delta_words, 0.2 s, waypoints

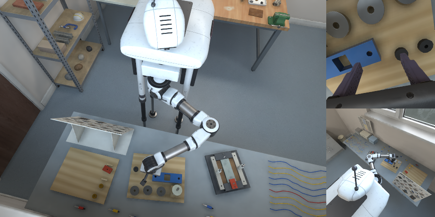R -33 1198 232, 1 100 0, -97 1 23, 72. Base. Camera 1284, 3 87 49, 100 -3 0

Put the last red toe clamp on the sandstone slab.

R left 67 down 3 away 8 cw 3 tipleft 1 B500500500
